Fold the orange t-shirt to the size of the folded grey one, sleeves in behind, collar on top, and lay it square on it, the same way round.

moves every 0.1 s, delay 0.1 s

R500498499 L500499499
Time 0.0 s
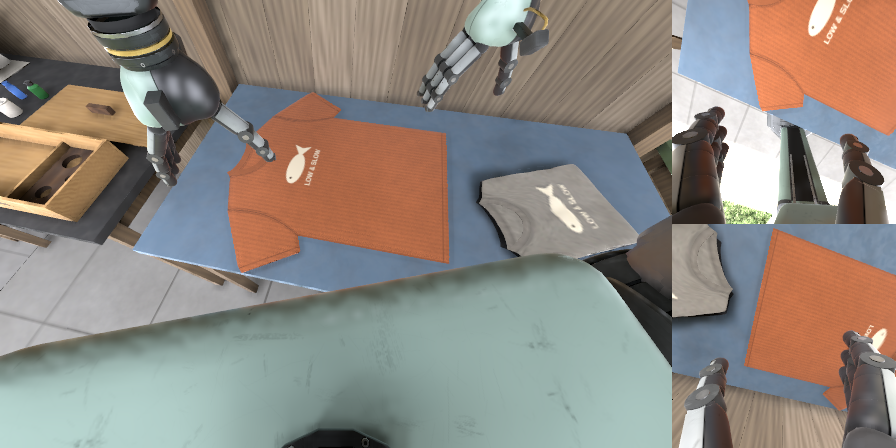C563 R560570355499600500402499482126t500425645i523574647m500574647r477574647e600488291 L453571312500600500598500517126t500576645i523426647m500426647r477426647e394486265 E490563

E490495
E465484
E433471
E408460
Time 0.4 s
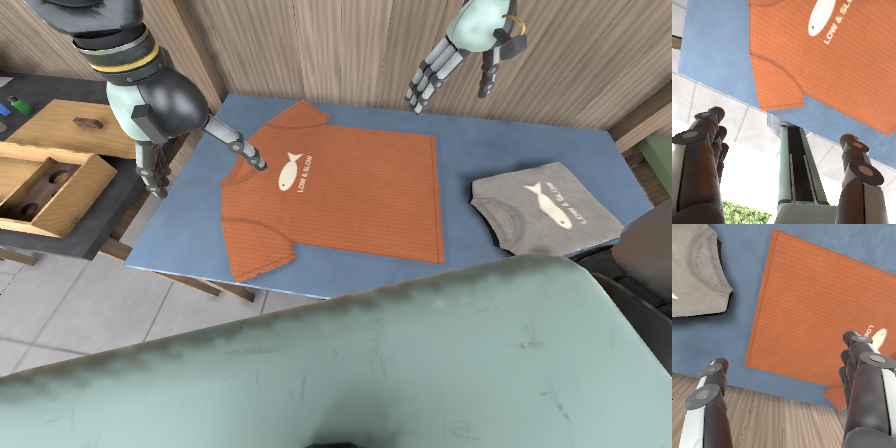C561 R550571359499600500403499474126t500425645i523574647m500574647r477574647e595489298 L447571308500600500597500525126t500576645i523426647m500426647r477426647e393486256 E485561

E402457
E417463
R500499498 E448477
hold
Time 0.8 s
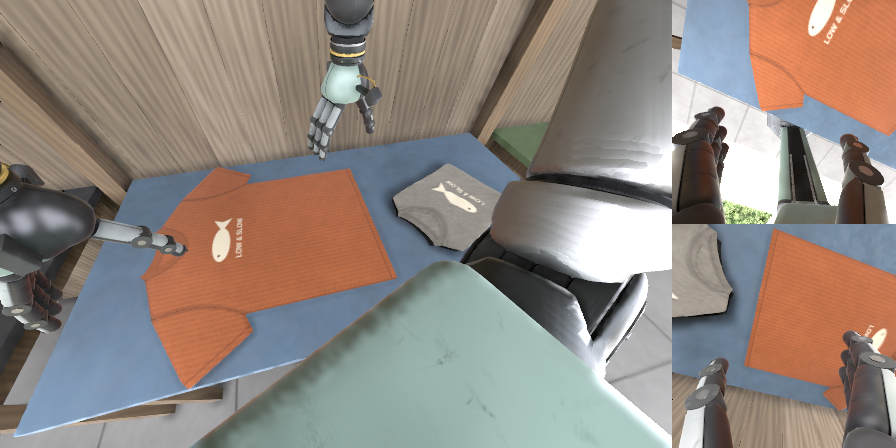C551 R499574367500600499420499440126t500425645i523574647m500574647r477574647e564491328 L423574281500600500580500560126t500576645i523426647m500426647r477426647e392489212 E463551

hold
hold
hold
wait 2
B500501499
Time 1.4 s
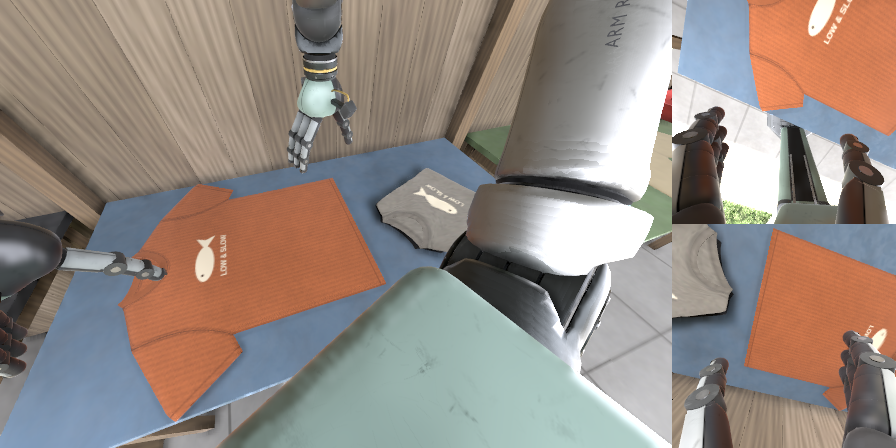C550 R492574366500600499424499435126t500425645i523574647m500574647r477574647e559492331 L421574277500600500577500564126t500576645i523426647m500426647r477426647e394490206 E460550

B502505490
B504512474
L499499498 B507520458
R498498498 B509527446
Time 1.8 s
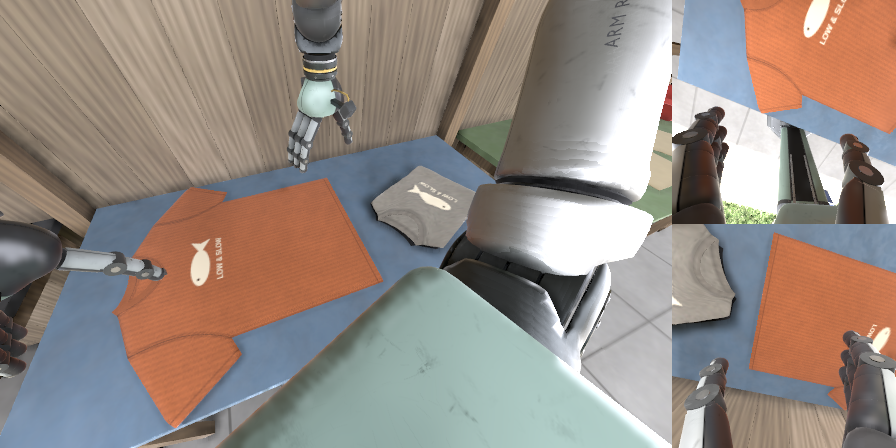C550 R492574366499600499424499435126t500425645i523574647m500574647r477574647e557492332 L421574277500600500577500564126t500576645i523426647m500426647r477426647e394490205 E460550

B510531438
B511533434
B511531436
B510528442
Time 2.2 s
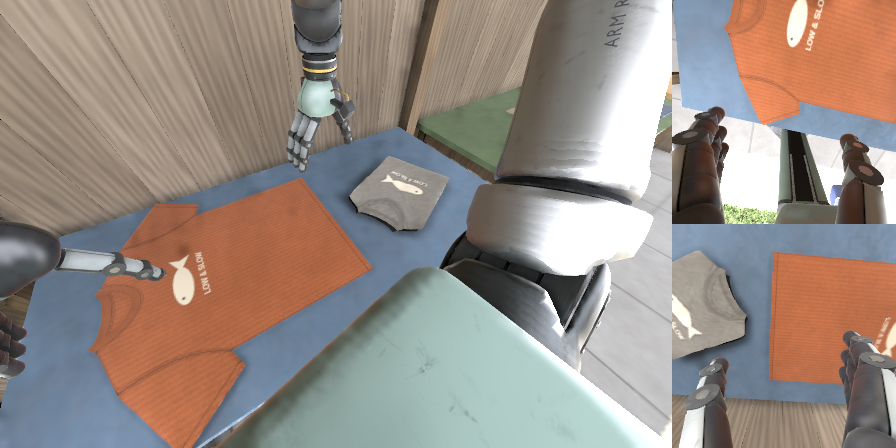C550 R492574367500600499424499435126t500425645i523574647m500574647r477574647e557492334 L421574277500600500577500564126t500576645i523426647m500426647r477426647e396490204 E460550

B508522453
B505515468
B502507485
hold
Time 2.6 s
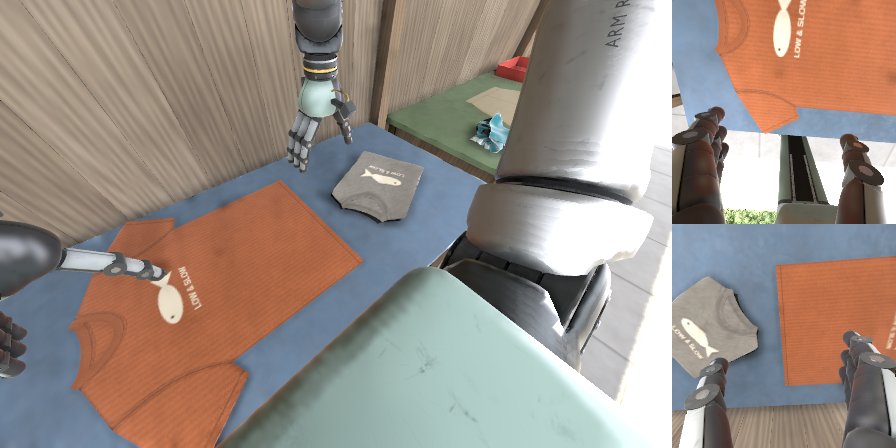C550 R492574366500600499424499435126t500425645i523574647m500574647r477574647e559492332 L421575277500600500577500564126t500576645i523426647m500426647r477426647e395490206 E460550

hold
hold
hold
hold
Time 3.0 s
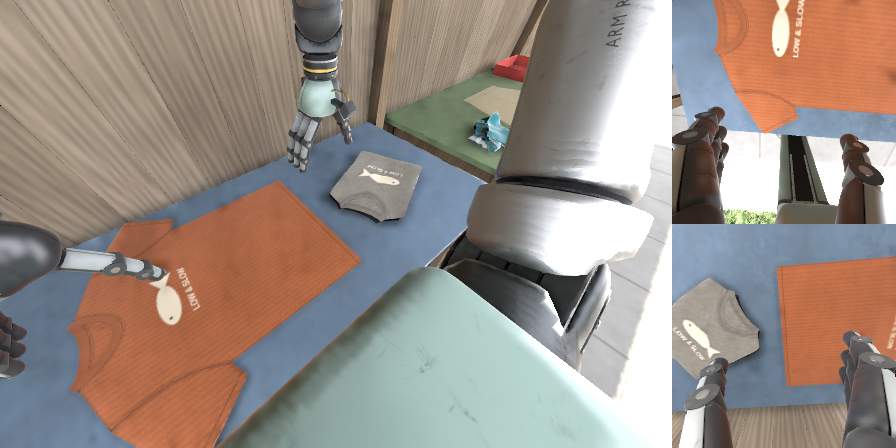C550 R492574366500600499424499435126t500425645i523574647m500574647r477574647e558492331 L421574277500600500577500564126t500576645i523426647m500426647r477426647e393490206 E460550

hold
hold
hold
hold
hold
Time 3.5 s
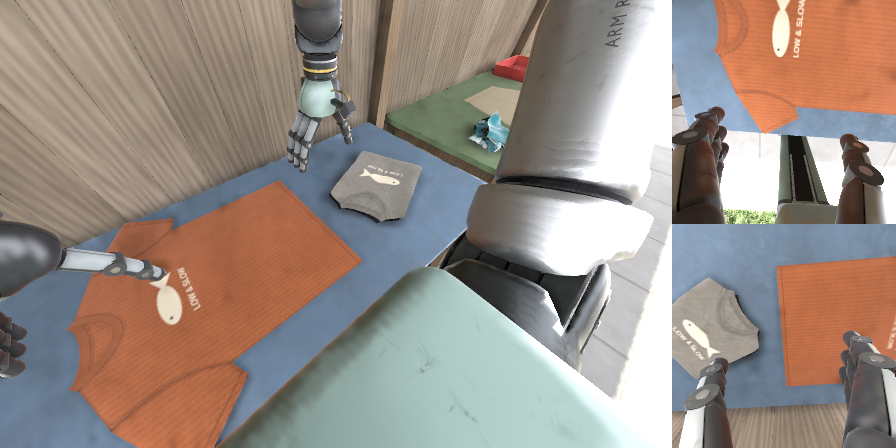C550 R492574366500600499424499435126t500425645i523574647m500574647r477574647e558492331 L421574277500600500577500564126t500576645i523426647m500426647r477426647e394490206 E460550

E514502
E541505
E574509
E601513
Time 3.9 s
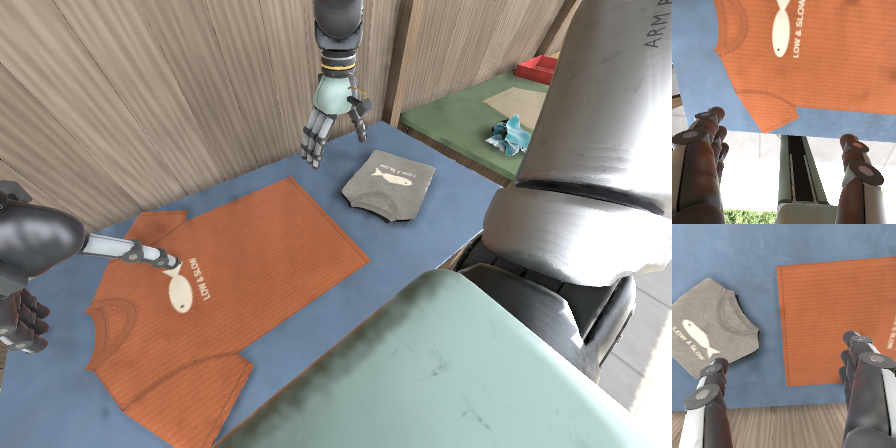C551 R511574366500600499415499447126t500425645i523574647m500574647r477574647e572491322 L428574287500600500585500553126t500576645i523426647m500426647r477426647e391489222 E468551

E615514
E610514
E587511
E553507
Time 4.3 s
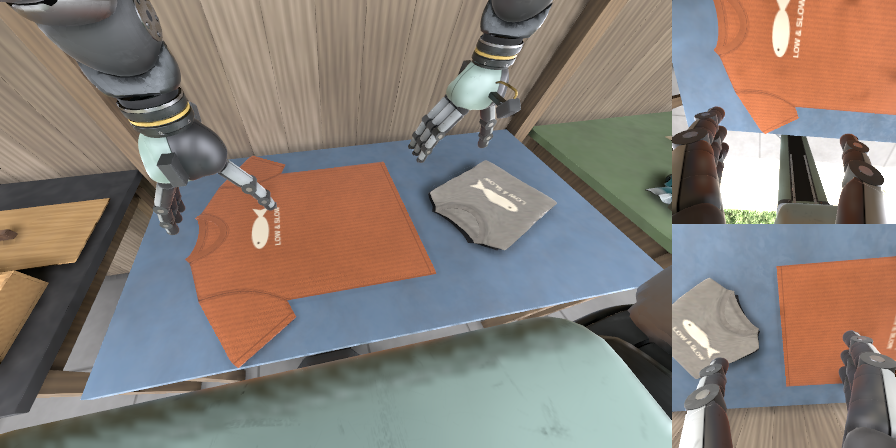C555 R570573347499600500400499491126t500425645i523574647m500574647r477574647e604490280 L460573314500600500600500509126t500576645i523426647m500426647r477426647e398488272 E495554

hold
hold
hold
hold
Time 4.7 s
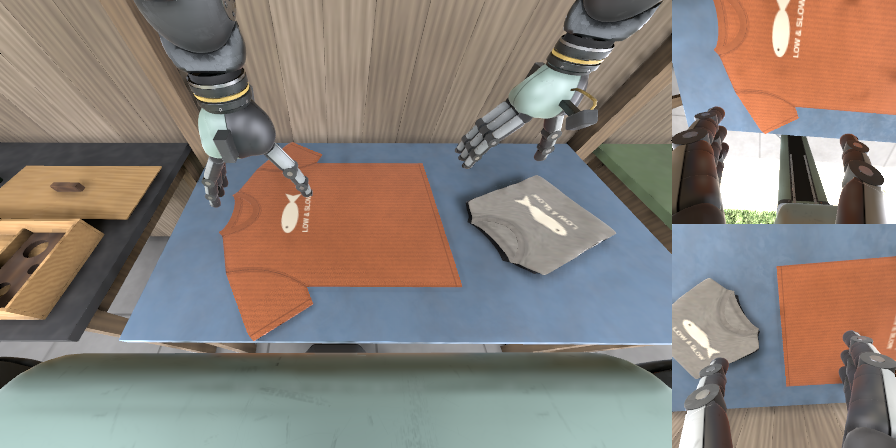C555 R580573341499600500400499500126t500425645i523574647m500574647r477574647e608490270 L467573317500600500600500500126t500576645i523426647m500426647r477426647e401488281 E500555

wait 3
R499494499e499496502 L499495499e501496501
R499487499e499489502 L499488499e501489501
R499481499e499482502 L500481498e501483502
R500475498e498478502 L500475498e501479501
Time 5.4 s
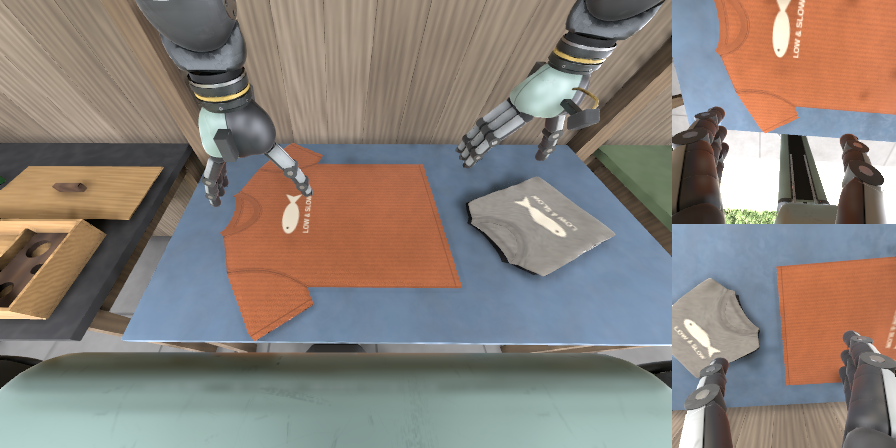C555 R579572340499600500400499500126t500425645i523574647m500574647r477574647e608490270 L467573317500600500600500500126t500576645i523426647m500426647r477426647e401488281 E500555

R500471498e497476501 L499471499e502477499
R499474499e497478501 L499474499e501478500
R499477499e498479502 L499478499e501480502
R500480499e499481503 L499480499e501481502
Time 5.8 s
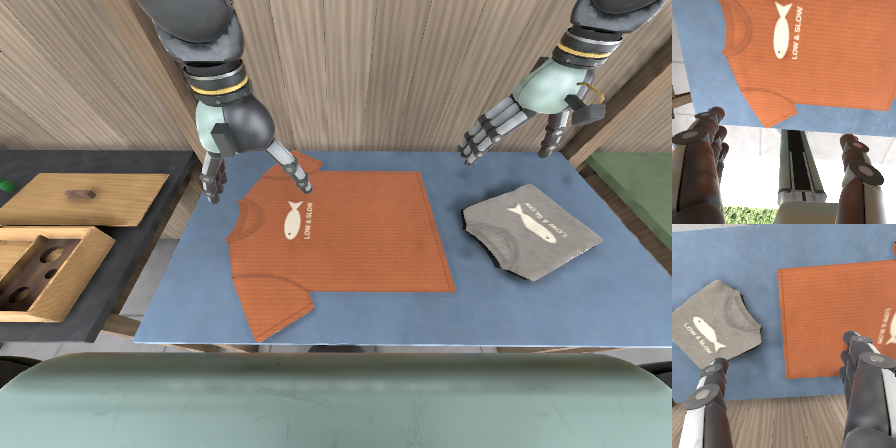C555 R579571341499600500400499500126t500425645i523574647m500574647r477574647e607489270 L467571317500600500600500500126t500576645i523426647m500426647r477426647e401487280 E500555

R500480499e499481503 L500480499e501480501
R499478498e499480502 L500478499e501480501
R499478498e499480502 L499479498e501480502
R499478498e499480502 L499479498e501480502
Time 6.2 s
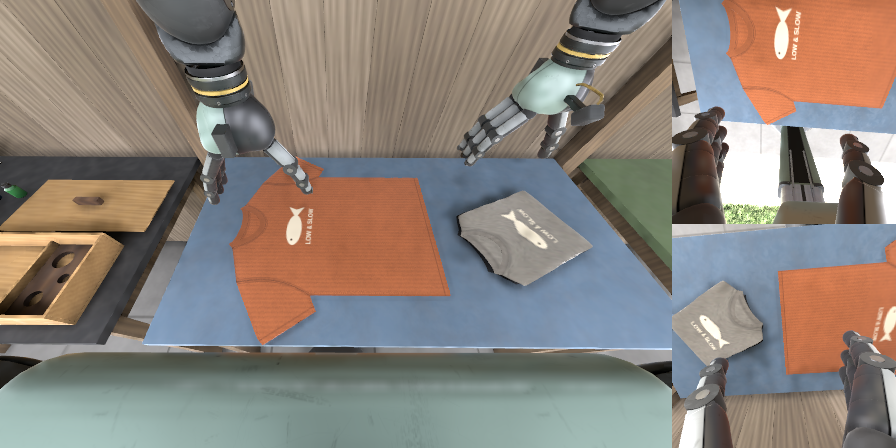C555 R580571340499600500400499500126t500425645i523574647m500574647r477574647e607489270 L467571317500600500600500500126t500576645i523426647m500426647r477426647e401487280 E500555

R499479499e499480503 L499479499e501480502
R500480499e500481503 L500480499e501480503
R500484499e501483504 L500485499e500482504
Re501491503 L499492499e500490503
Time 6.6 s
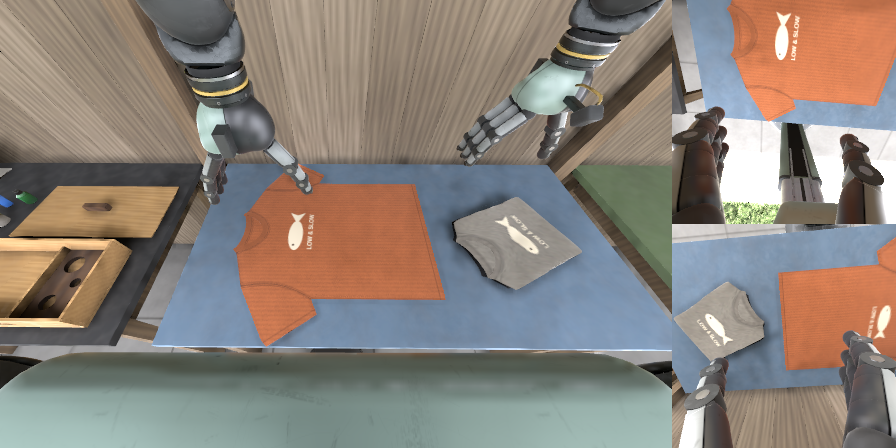C555 R580572340499600500400499500126t500425645i523574647m500574647r477574647e608489270 L468572317500600500600500500126t500576645i523426647m500426647r477426647e401487281 E500555

R499497499
hold
hold
L500498498
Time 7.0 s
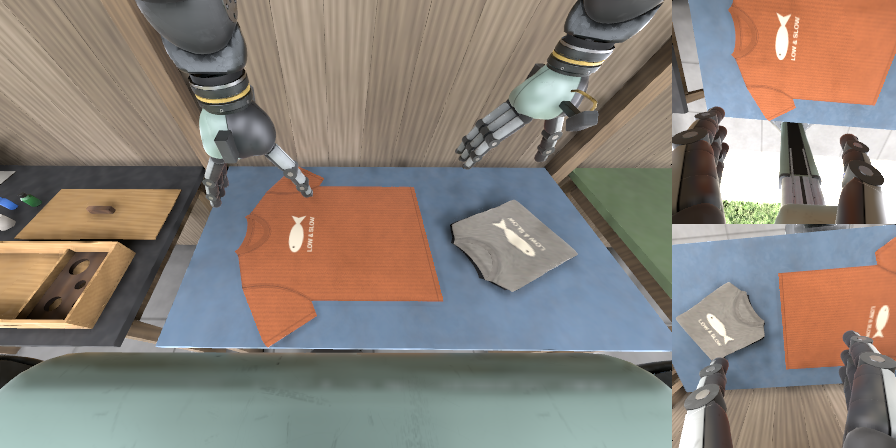C555 R580573340499600500400499500126t500425645i523574647m500574647r477574647e608490270 L467573317500600500600500500126t500576645i523426647m500426647r477426647e401488281 E500555

hold
R500498498
R502498498
R506497497501501500500
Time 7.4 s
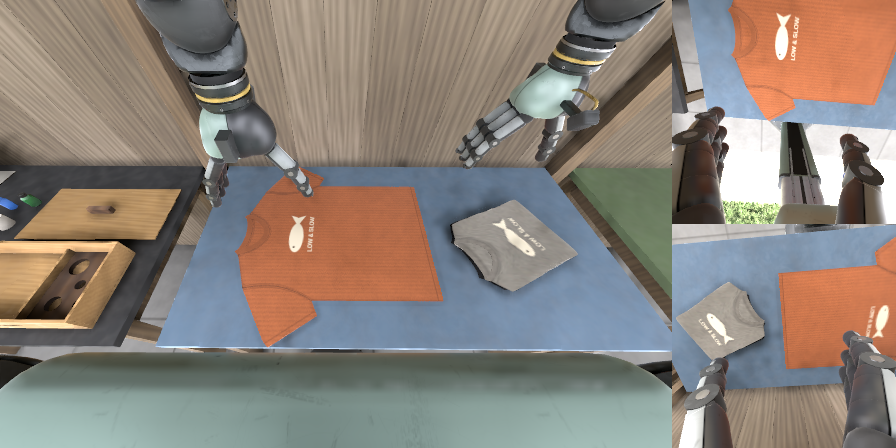C555 R580573340499600500400499500126t500425645i523574647m500574647r477574647e608490270 L468573317500600500600500500126t500576645i523426647m500426647r477426647e401488281 E500555

R510496496501502500500
R514496494501503500500
R517496492501503500500e505499490
R520496490501503500500e506499487
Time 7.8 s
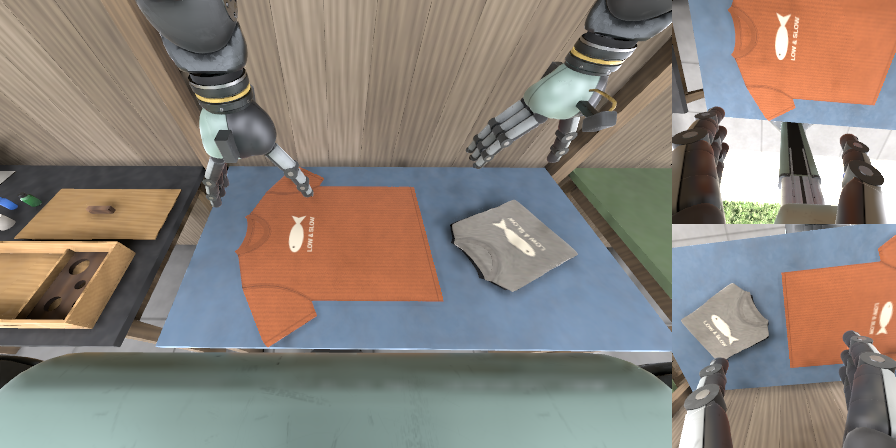C555 R585572339499600501400499503126t500425645i523574647m500574647r477574647e610491267 L468573317500600500600500500126t500576645i523426647m500426647r477426647e401488281 E500555

R522496489501504500500e508501485
R524496487502504500500e510503484
R527497485502505501500e512504481
R528499483501505502500e513506480
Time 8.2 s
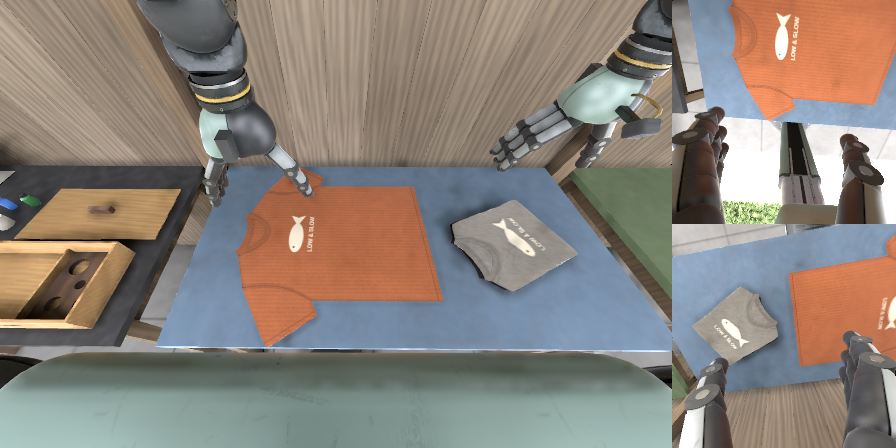C555 R595571334499600504400498509126t500425645i523574647m500574647r477574647e615491260 L467573317500600500600500500126t500576645i523426647m500426647r477426647e401488281 E500555

R528502481501505502500e514508479
R527504480501505502500e515510478
R526507478501504503500e516512477
R523510476501504504500e516515476
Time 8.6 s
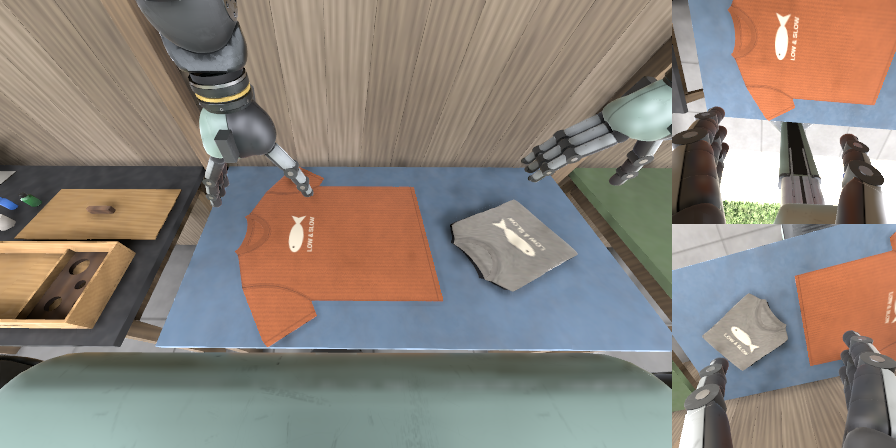C555 R608573327495600506401494516126t500425645i523574647m500574647r477574647e621495249 L467573317500600500600500500126t500576645i523426647m500426647r477426647e401488281 E500555

R520513476501504504500e516518477
R517516476500503505500e516521479
R513520476500501506500e516523480
R508523477500500506500e516526482
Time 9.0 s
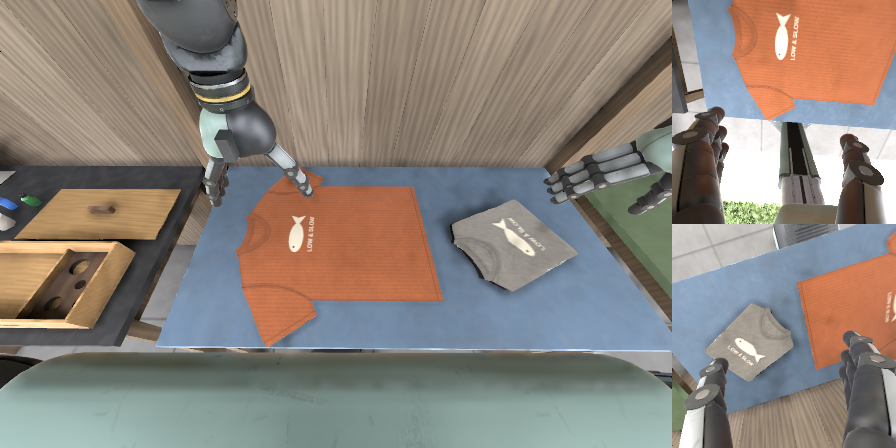C555 R617581316485599507403484520126t500425645i523574647m500574647r477574647e631507235 L467573318500600500600500500126t500576645i523426647m500426647r477426647e401488281 E500555

R503525480500499507500e516529485
R497527482499498508500e515531489
R492529485500496508500e514533492
R488530489501493508500e513534496
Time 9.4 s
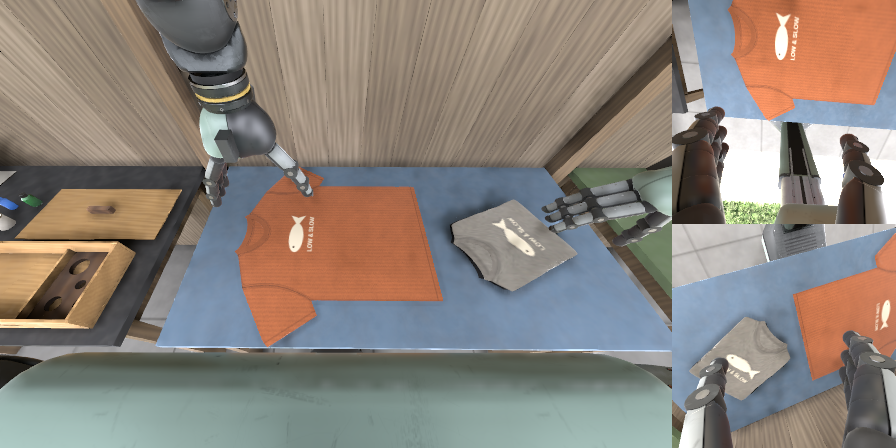C555 R617592309475597507405474518126t500425645i523574647m500574647r477574647e636517230 L467573318500600500600500500126t500576645i523426647m500426647r477426647e401488281 E500555

R484530493502491507500e513538500
R480530498503489507500e512539504
R476529502503486507500e510536511
R473528505504484506500e508535516
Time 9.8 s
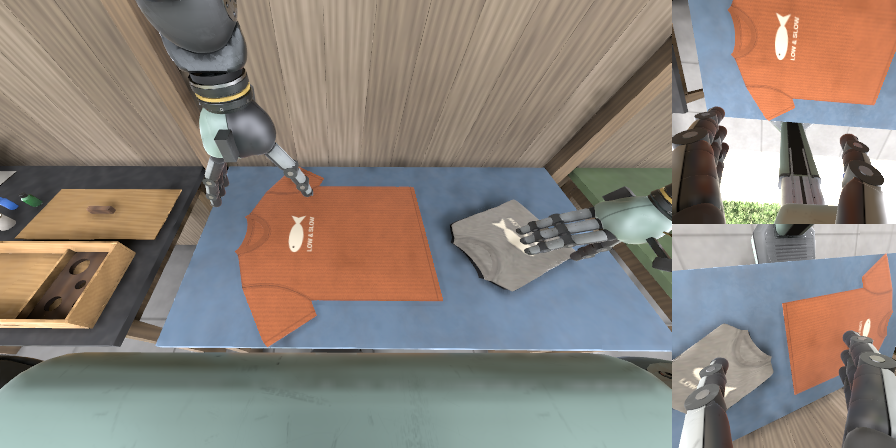C555 R609606308463593506407463502126t500425645i523574647m500574647r477574647e641533229 L467573318500600500600500500126t500576645i523426647m500426647r477426647e401488281 E500555

R470527508505483504500e507534519
R468524510507482503500e504532522
R467521511507481503500e502526525
R467517511507480502500e500521528
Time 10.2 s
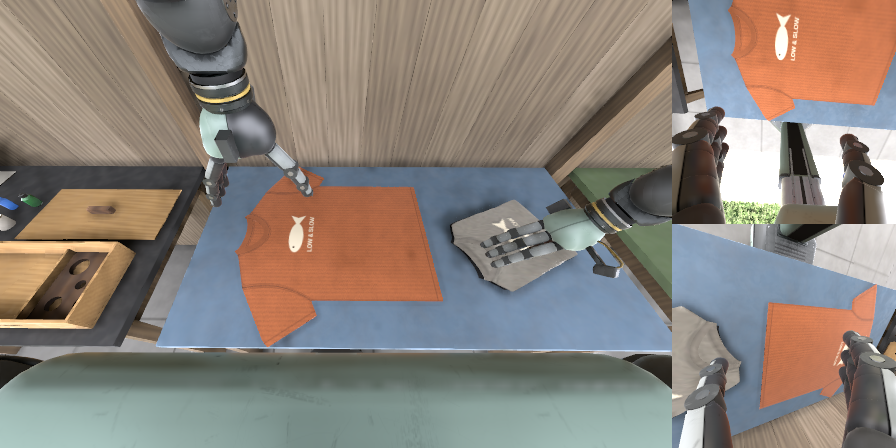C555 R595619312456590502414458471126t500425645i523574647m500574647r477574647e644550239 L467573318500600500600500500126t500576645i523426647m500426647r477426647e401488281 E500555

R467516510507479500500e498519531
R467513511507479499500e497515532
R469510510507479498500e496509532
R473508509507479497500e494503531
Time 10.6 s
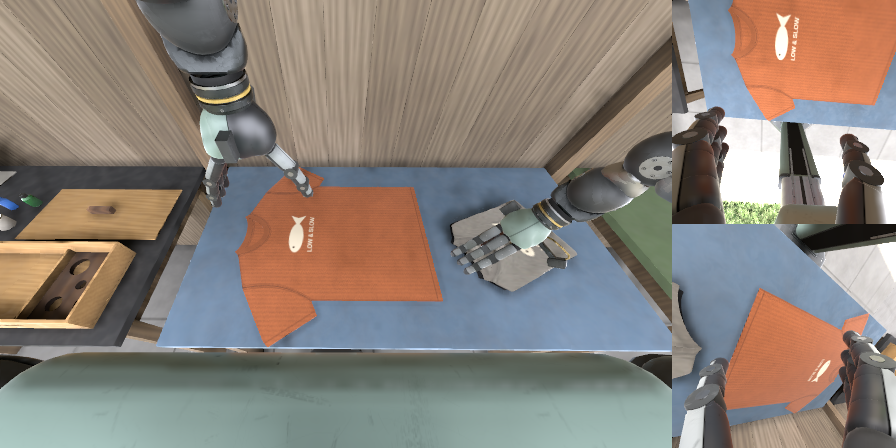C555 R583626317456590497426462444126t500425645i523574647m500574647r477574647e644556250 L467574318500600500600500500126t500576645i523426647m500426647r477426647e401489281 E500555

R476507509507479496500e493500532
R479505508507480495500e492495530
R483504507506481495500e492492529
R486502506506481494500e489491527
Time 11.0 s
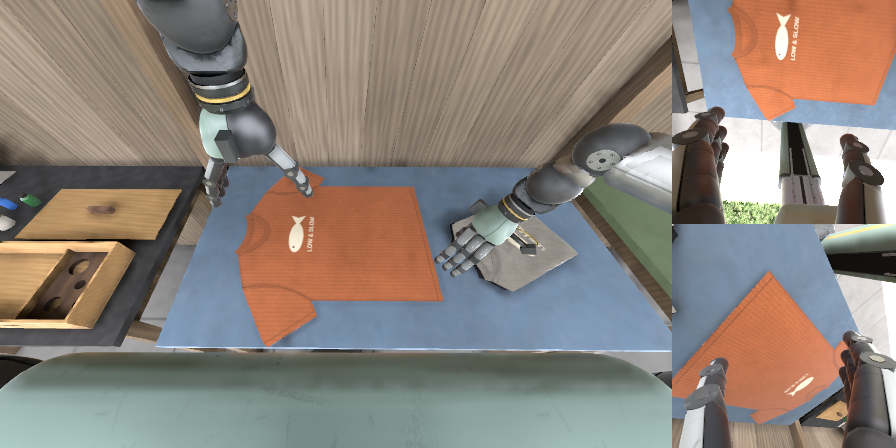C555 R573629321464593494446473420126t500425645i523574647m500574647r477574647e641555263 L467573317500600500600500500126t500576645i523426647m500426647r477426647e401488281 E500555

R490501506506482493500e491489525
R493501506506484492500e490486523
R496500506505485492500e489485522
R499498505505485492500e489484519
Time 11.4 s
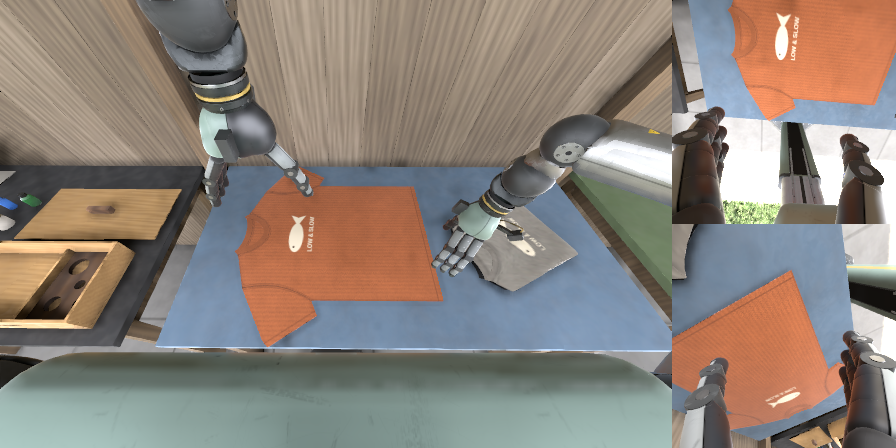C555 R570630324476597494467486407126t500425645i523574647m500574647r477574647e637550273 L467573317500600500600500500126t500576645i523426647m500426647r477426647e401488281 E500555

R501498505504487492500e491484516
R503497505504489493500e491485513
R504496505503490493500e490485513
R504496504503491493500e490486512
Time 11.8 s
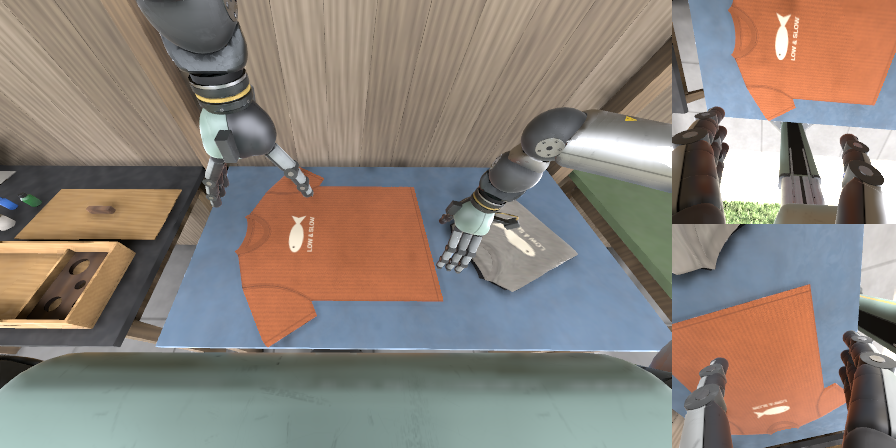C555 R571630327487599496484494401126t500425645i523574647m500574647r477574647e633543280 L467573317500600500600500500126t500576645i523426647m500426647r477426647e401488281 E500555

R505496504503492494500e491486509
R505496503502493495500e493489507
R504496502502495496500e494492506
R503496502502496496500e494493506
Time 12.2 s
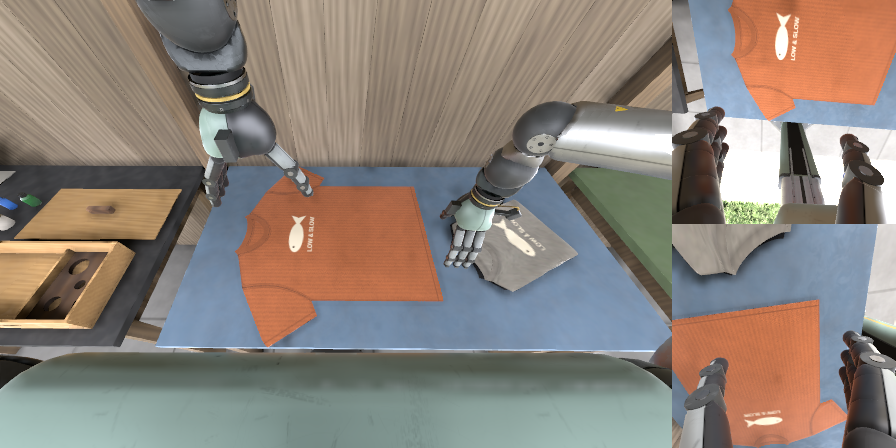C555 R574629329496600499496498400126t500425645i523574647m500574647r477574647e630537283 L467573317500600500600500500126t500576645i523426647m500426647r477426647e401488281 E500555

R502497501501497497500e497495504
R501498500
R500498499
hold
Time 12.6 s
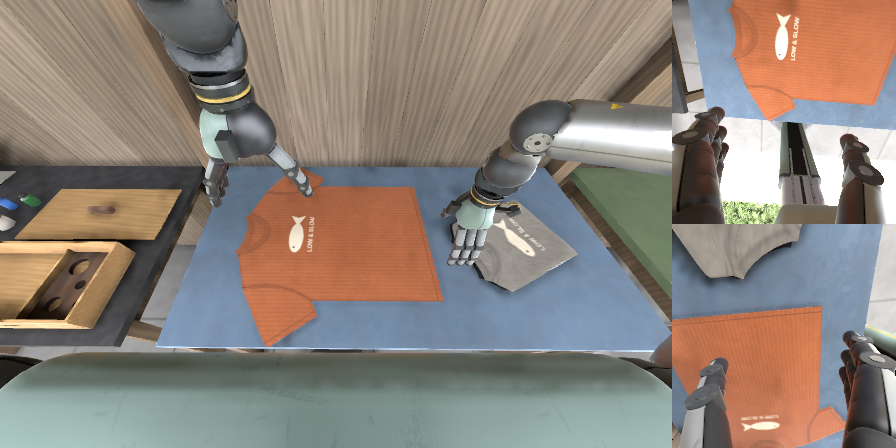C555 R575629329500600500499500400126t500425645i523574647m500574647r477574647e629535284 L467573317500600500600500500126t500576645i523426647m500426647r477426647e401488281 E500555

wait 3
R499498499
R499497498
hold
hold
R499501499 L496506499500497500500t500499500i500501500m500501500r500501500
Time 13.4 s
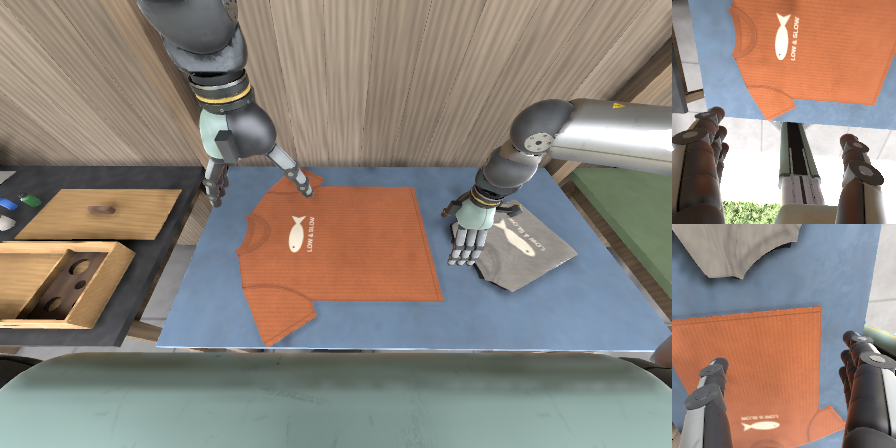C555 R575628329500600500499500400126t500425645i523574647m500574647r477574647e629535284 L467573317500600500600500500126t500576645i523426647m500426647r477426647e401488281 E500555

R499505499t500504500i500496500m500496500r500496500 L492514501500493500500t500497502i500502501m500502501r500502501
R499507499t500503502i500498501m500498501r500498501 L489519502500491500500t500488504i500506502m500506502r500506502
R499508499t500511504i500495502m500495502r500495502 L488521502500490500500t500497500i500503500m500503500r500503500
R499509499t500502499i500498499m500498499r500498499 L488524502500488500500t500498498i500503499m500503499r500503499
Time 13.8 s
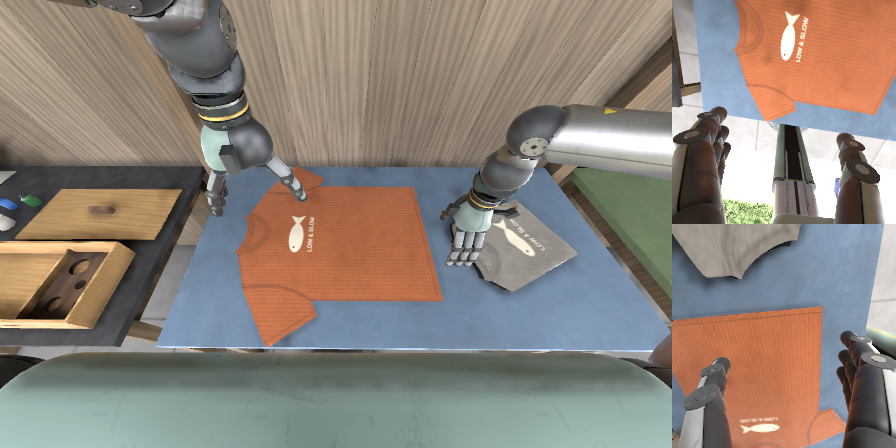C555 R575631329500600500499500400126t500427646i523571647m500571647r477571647e629536285 L464580318500600500599500510123t500570647i523430648m500430648r477430648e399491283 E500555

R499510498t500501498i500497499m500497499r500497499 L487525502501487500500t500501498i500502499m500502499r500502499
R500511498t500499498i500498499m500498499r500498499 L486527502501487500500t500499498i500503499m500503499r500503499
R500511498t500501498i500496499m500496499r500496499 L486529502500487500500t500497500i500504500m500504500r500504500
R499512499t500503500i500496500m500496500r500496500 L485530503500485500500t500497500i500504500m500504500r500504500e492515509
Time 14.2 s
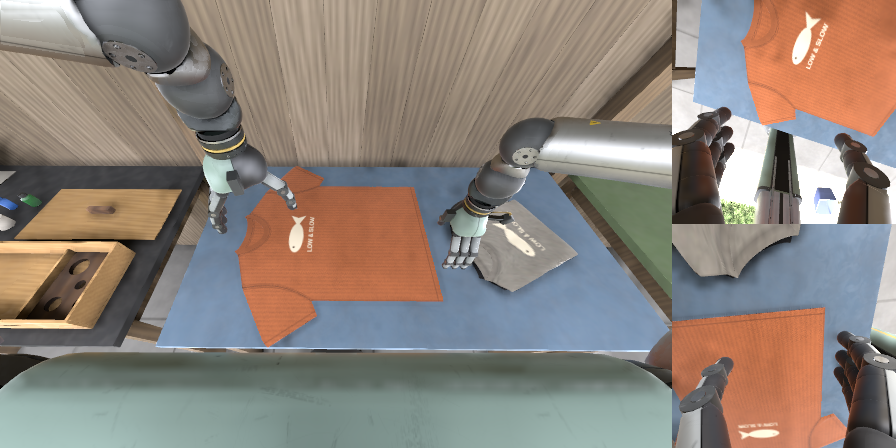C555 R575636329500600500499500400118t500431646i523567647m500567647r477567647e628539286 L459592320500600500596500529117t500569645i523434647m500434647r477434647e395497287 E500555

R499512500t500503500i500496500m500496500r500496500 L484531503500485500500t500496500i500504500m500504500r500504500
R500513499t500504500i500496500m500496500r500496500e497503505 L484532503501485500500i500504500m500504500r500504500
R500513499501500499500i500495500m500495500r500495500 L483534503501484500500t500497500i500504500m500504500r500504500
R500514498t500503500i500495500m500495500r500495500 L483535503501483500500t500497500i500504500m500504500r500504500
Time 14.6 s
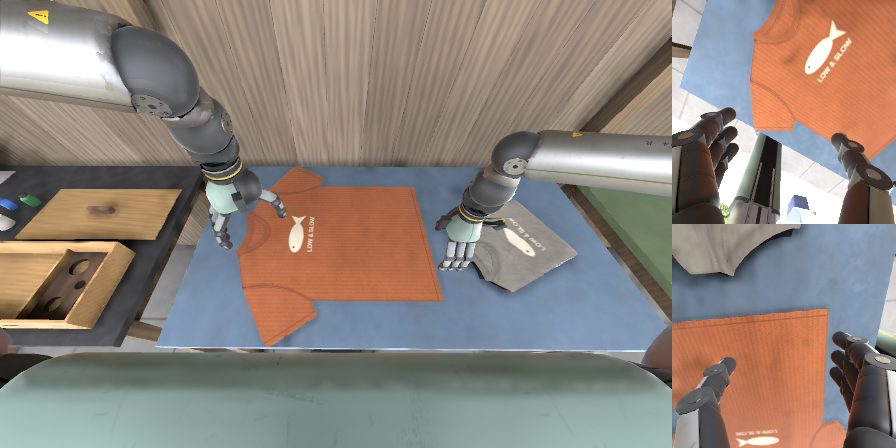C555 R575643329500600500499500400107t500435645i523561647m500561647r477561647e627541288 L452609322500600500585500553107t500564645i523439647m500439647r477439647e389507292 E500555

R499514498t500503500i500495500m500495500r500495500 L483534504500483500500t500497500i500504500m500504500r500504500
R500514499500499500500t500503500 L483534504500483500500t500497500i500504500m500504500r500504500e489530510
R500514499t500503499i500496500m500496500r500496500 L483535504501483500500t500497500i500504500m500504500r500504500e486536509
R500514498t500504499i500496500m500496500r500496500 L483535503501484500500t500497499i500504500m500504500r500504500e488534507
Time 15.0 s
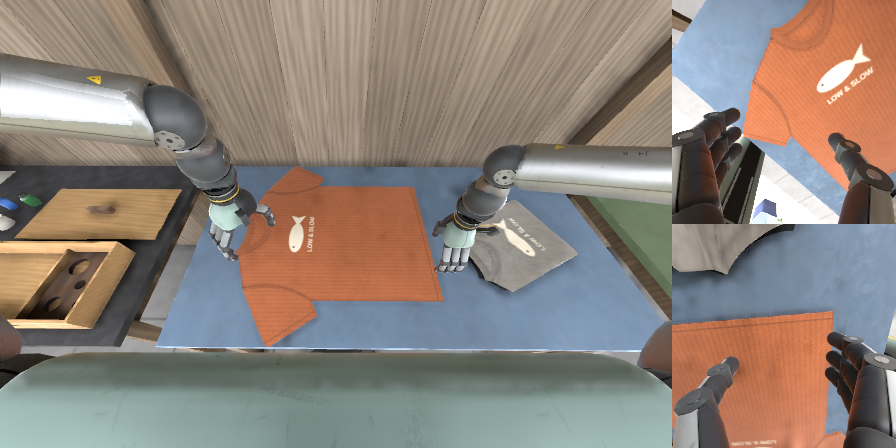C555 R575649329500600500500500400100t500438646i523556647m500556647r477556647e627543289 L445622324500600499570500571100t500561646i523443647m500443647r477443647e386516295 E500555

R499514498t500504500i500496500m500496500r500496500 L483535503501484501500t500496499i500505500m500505500r500505500e491529506
R500514498t500504500i500496500m500496500r500496500 L483535503500483501500t500496500i500504500m500504500r500504500e490533505
R500514499t500505500i500496500m500496500r500496500e498511504 L484534503500483500500t500496500i500505500m500505500r500505500e489532502
R500514500i500496500m500496500r500496500 L484533503501484500500t500496500e491528500
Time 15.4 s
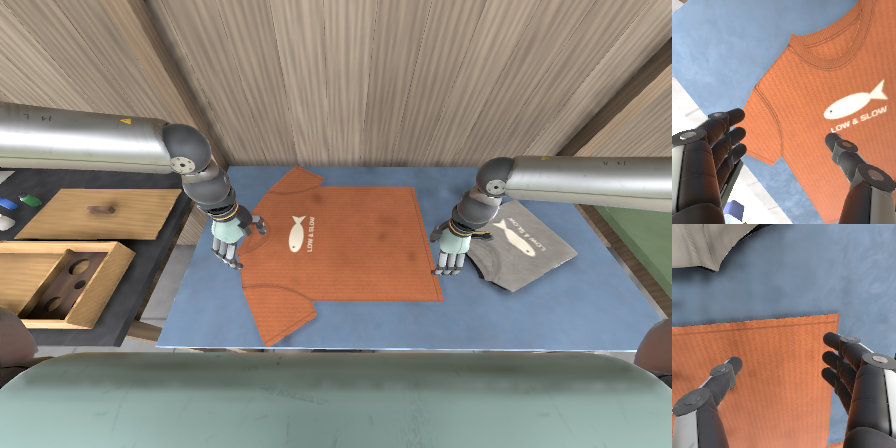C555 R575657329500600500500500400090t500443645i523551647m500551647r477551647e626548291 L437640326500600499547501588090t500557645i523449647m500449647r477449647e379534297 E500555

R500513499t500505500i500496500m500496500r500496500 L485532503501485500500t500496500i500504500m500504500r500504500e490530498
R500512498t500504500i500496500m500496500r500496500 L485530503501486500500t500496500i500504500m500504500r500504500e494528499
R500511499t500505500i500496500m500496500r500496500e498511503 L485529503501486500500t500495500i500504500m500504500r500504500e496523499
R500511499t500504500i500496500m500496500r500496500 L487527502500487500500t500495500i500504500m500504500r500504500e494525497
